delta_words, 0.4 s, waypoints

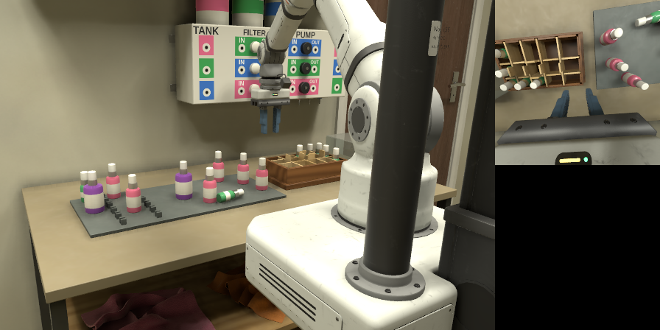R 72 229 1249, 1 100 0, -86 1 -50, 32. Base. Camera 382, 0 26 96, 100 -2 0

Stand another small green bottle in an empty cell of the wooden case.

R left 138 down 6 near 74 tipaway 0 B500500500
